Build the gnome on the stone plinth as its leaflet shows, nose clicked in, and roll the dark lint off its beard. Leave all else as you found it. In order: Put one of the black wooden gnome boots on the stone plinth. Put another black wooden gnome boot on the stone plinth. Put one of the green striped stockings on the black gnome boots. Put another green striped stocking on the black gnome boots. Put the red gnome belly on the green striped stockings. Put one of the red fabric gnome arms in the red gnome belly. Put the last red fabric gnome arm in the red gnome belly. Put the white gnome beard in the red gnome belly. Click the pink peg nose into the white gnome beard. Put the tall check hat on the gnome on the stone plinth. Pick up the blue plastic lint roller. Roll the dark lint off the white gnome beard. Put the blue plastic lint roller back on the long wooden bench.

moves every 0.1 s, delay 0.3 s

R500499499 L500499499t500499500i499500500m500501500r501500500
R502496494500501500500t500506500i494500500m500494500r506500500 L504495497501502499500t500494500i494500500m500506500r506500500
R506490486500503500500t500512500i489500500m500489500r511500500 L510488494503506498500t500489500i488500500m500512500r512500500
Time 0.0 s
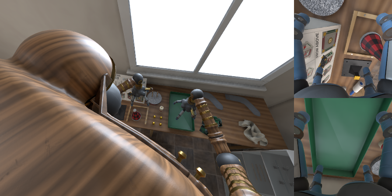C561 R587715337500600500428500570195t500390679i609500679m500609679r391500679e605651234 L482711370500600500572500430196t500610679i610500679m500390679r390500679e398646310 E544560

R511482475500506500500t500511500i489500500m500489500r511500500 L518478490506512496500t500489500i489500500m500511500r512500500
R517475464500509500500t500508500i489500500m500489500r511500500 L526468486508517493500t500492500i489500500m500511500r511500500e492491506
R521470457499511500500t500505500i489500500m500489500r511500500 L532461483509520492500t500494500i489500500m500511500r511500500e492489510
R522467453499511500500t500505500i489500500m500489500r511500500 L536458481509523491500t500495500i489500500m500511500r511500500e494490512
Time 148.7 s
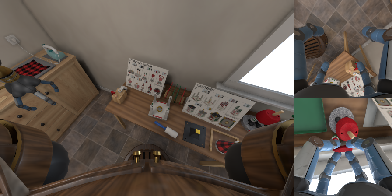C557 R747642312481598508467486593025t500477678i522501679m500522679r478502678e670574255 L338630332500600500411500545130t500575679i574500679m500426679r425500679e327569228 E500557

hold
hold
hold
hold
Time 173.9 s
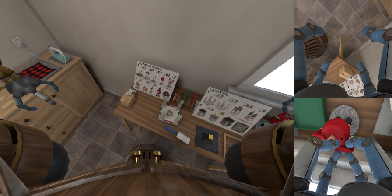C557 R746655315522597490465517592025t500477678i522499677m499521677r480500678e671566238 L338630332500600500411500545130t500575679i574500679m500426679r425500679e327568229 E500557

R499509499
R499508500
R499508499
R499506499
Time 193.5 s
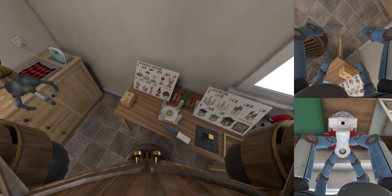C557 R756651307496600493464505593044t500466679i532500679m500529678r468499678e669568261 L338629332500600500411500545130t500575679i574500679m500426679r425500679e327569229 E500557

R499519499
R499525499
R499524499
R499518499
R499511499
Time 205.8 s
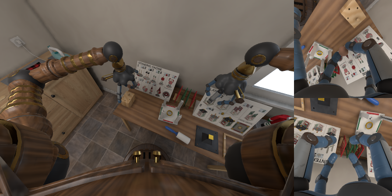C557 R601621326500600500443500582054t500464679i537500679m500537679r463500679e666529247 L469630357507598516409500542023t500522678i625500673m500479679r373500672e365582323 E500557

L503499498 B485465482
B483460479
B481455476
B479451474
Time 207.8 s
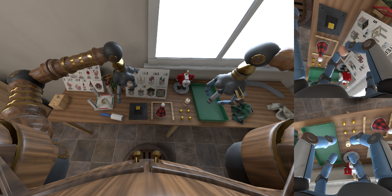C557 R600621326499600500443500582054t500464679i537500679m500537679r463500679e665528248 L468630357507598516409500542023t500522678i628500671m500479679r372500671e363582323 E500557

B489475487
B492481490
B495487493
B497494497
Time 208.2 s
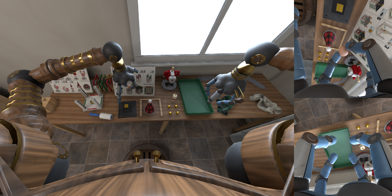C557 R600622326499600500443499582054t500464679i537500679m500537679r463500679e665528248 L468629357507598516409500542023t500522678i628500671m500479679r372500671e363582323 E500557

hold
hold
hold
hold
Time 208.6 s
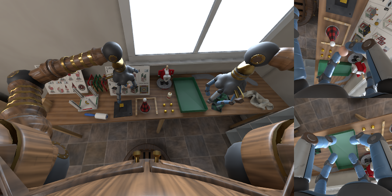C557 R600621326499600500443499582054t500464679i537500679m500537679r463500679e665528248 L468629357507598516409500542023t500522678i628500671m500479679r372500671e363582323 E500557

hold
L508501504500499500500
L517504512500497500500
L528507522501495500500
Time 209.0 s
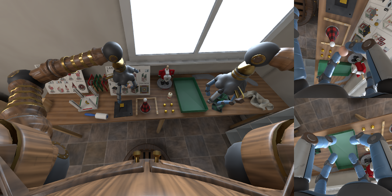C557 R601621326500600500443500582054t500464679i537500679m500537679r463500679e666529247 L469630357507598516409500542023t500522678i628500671m500479679r372500671e364582323 E500557

L538508529501494500500
L545510532501493500500m501505498
L548510535502492499500t500495498i498500501m501507497r502500501e549500529
L549510536502491499500t500494497i496500502m501508496r504500503e552499527
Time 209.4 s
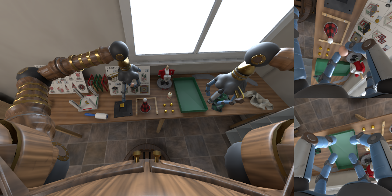C557 R601621326500600500443500582054t500464679i537500679m500537679r463500679e666529248 L476631363506598516407500538023t500522678i628500671m500479679r372500671e372582329 E500557

L548510536502491499500t500493497i493500504m500509496r507500504e554499524
L548510535503492499500t500493496i492500504m500510495r508500504
L549510536503492499500t500492496i493500503m500511495
L549511536502492499500i495500502r505500502
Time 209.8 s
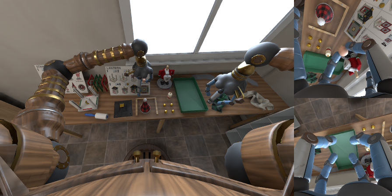C557 R600621326500600500443500582054t500464679i537500679m500537679r463500679e666528247 L497636378504598517404499526022t500521679i626500672m501479679r374500672e393582342 E500557

L549510536503492499500e558498511
L549509537503492499500i498500501e560495508
L548509536503492499500e563498504
L545509533503492499500e562498500
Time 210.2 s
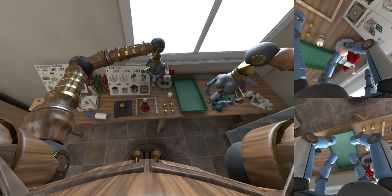C557 R600621326500600500443500582054t500464679i537500679m500537679r463500679e666528247 L521642396502598518401499512022t500521678i617500676m501480679r382500676e425582350 E500557

L539508529503493499500e557496497
L528505522503495499500
L518502514503497499500
L508500506
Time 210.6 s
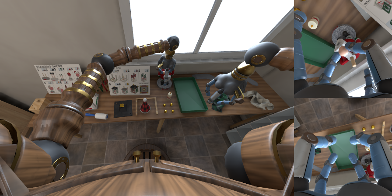C557 R600621326500600500443500582054t500464679i537500679m500537679r463500679e665528247 L540647410499598519400499502022t500521678i616500677m501480679r383500676e445581351 E500557

Lm499511494r501500501
Lt500494497m499510495
Lt500496498i501500500m499506497r499500500
L499500500t500497498i506500498m500504498r495500497
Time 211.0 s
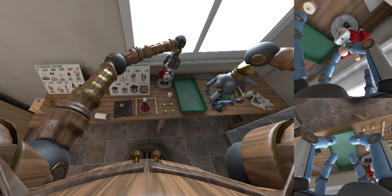C557 R600621326499600500443500582054t500464679i537500679m500537679r463500679e665528247 L549649417499598521400499496022t500521678i616500677m501480679r383500676e459579350 E500557

L500508502500500502500i508500496r492500496
L500517504501501504500i508500496r492500496
L500522505501501504500t500496498r494500497
L500522505501501504500i504500498r496500498
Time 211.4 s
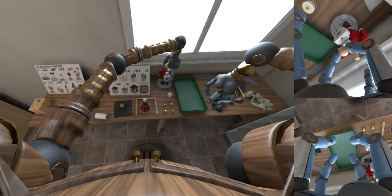C557 R600621326499600500443500582054t500464679i537500679m500537679r463500679e665528247 L549649417499598522400500496023t500522678i618500676m500480679r382500676e459580350 E500557

L499516503t500495498i501500499m500506497r498500499
L499510500i498500501m500507497r502500501
L498508500i496500502m500506497r504500502
L499509499t500496499i499500500m500505498r502500501
